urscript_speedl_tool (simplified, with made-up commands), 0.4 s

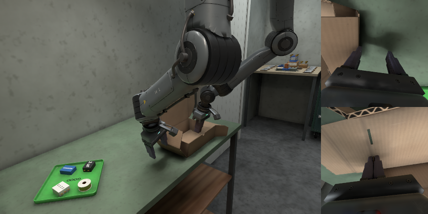R 171 465 954, -19 97 18, -69 0 -73, 6. L -34 422 710, 10 94 34, -64 32 -70, 67. Base. Camera 483, -2 32 95, 100 6 0

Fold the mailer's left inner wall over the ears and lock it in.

right: speedl(in_tool([0.000, 0.000, 0.000, 0.00, 0.00, 0.00]), a=5)
right: rq_move(255)
left: speedl(in_tool([-0.011, -0.030, 0.001, 0.17, -0.40, -0.05]), a=5)
left: rq_move(72)
set_base([0.000, 0.000, 0.000])
